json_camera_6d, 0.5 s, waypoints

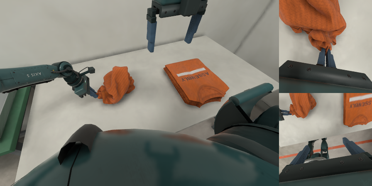R 86 -141 319, 0 61 79, 93 -30 23, 110. L -242 11 632, 34 50 80, 29 75 -60, 5. Base. Head -22 52. Camera 1379, 0 -61 -79
{"right": {"position": [0.086, -0.141, 0.319], "rotation": [-0.375, -0.731, 0.570, 0.927, -0.296, 0.230], "gripper": 0.110}, "left": {"position": [-0.242, 0.011, 0.632], "rotation": [0.895, -0.434, -0.108, 0.291, 0.749, -0.596], "gripper": 0.005}, "base": [0.000, 0.000, 0.000], "head": [-0.384, 0.909]}

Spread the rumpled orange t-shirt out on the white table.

{"right": {"position": [0.086, -0.141, 0.319], "rotation": [-0.375, -0.731, 0.570, 0.927, -0.296, 0.230], "gripper": 0.110}, "left": {"position": [-0.243, -0.049, 0.542], "rotation": [0.843, -0.511, -0.170, 0.334, 0.744, -0.579], "gripper": 0.000}, "base": [0.000, 0.000, 0.000], "head": [-0.383, 0.906]}
